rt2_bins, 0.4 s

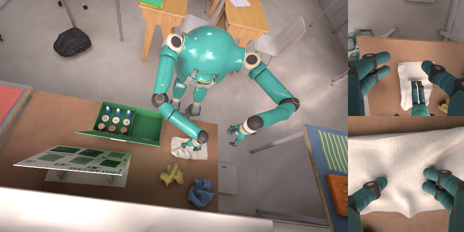R 543 0 17, -1 -1 -100, -6 100 -1, 52, tips 0 -36 145, 12 33 146, -12 32 145. L 493 206 179, 0 0 -100, 100 0 0, 46, tips 0 32 145, 12 -31 147, -12 -31 146. Base. Camera 846 -265 1028, -45 12 -89, -11 98 18

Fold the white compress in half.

0 128 128 128 128 128 128 153 128 139 128 128 118 128 128 117 128 128 128 128 128 128 128 162 128 128 128 128 128 128 128 128 128 128 128 128
